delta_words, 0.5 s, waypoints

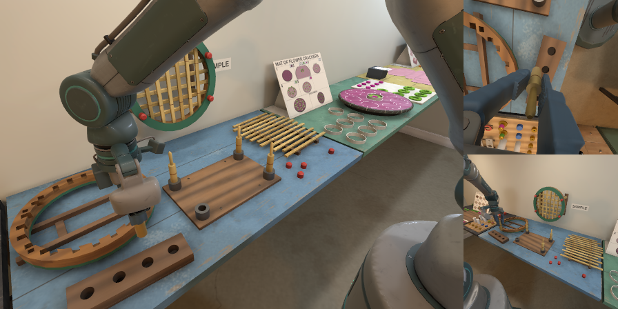R -189 362 335, 0 100 -1, 55 -1 -84, 20. Base. Camera 516, 0 54 84, 100 0 0

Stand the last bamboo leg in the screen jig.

R right 103 down 9 away 112 tipaway 0 close 10
